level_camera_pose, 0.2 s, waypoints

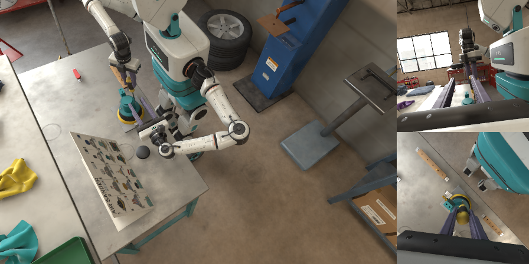R -259 967 770, 0 100 -1, 95 0 -32, 33. L -196 896 600, -56 -6 83, 83 0 56, 48. Base. Camera 1203, 7 88 46, 100 -8 0
R435742442500600499595500468033 L451724400444494583583500556048 B500500500

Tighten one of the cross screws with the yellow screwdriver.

R435742442500600500568500427000
